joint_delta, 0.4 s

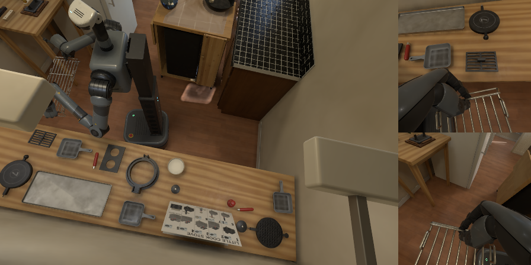R joints 21 49 -37 129 33 -115 165, 496 -229 146, 39 27 -88, -20 -91 -37, 0, tips 17 42 122, 24 52 124, 6 45 63, -14 43 57. L joints 10 29 -20 127 22 -115 147, 497 218 144, 40 -45 -80, 19 -81 56, 0, tips 16 -41 122, 24 -54 125, 6 -45 63, -13 -42 57. Torso joints 694. Base. Camera -347 822 1336, -11 -37 -92, -99 2 11

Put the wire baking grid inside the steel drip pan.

R504496500499505499497500t502507498i499488495m500500500r500500500 L498499504501504504497500t502492497i499514494m500500500r500500500 B517501587
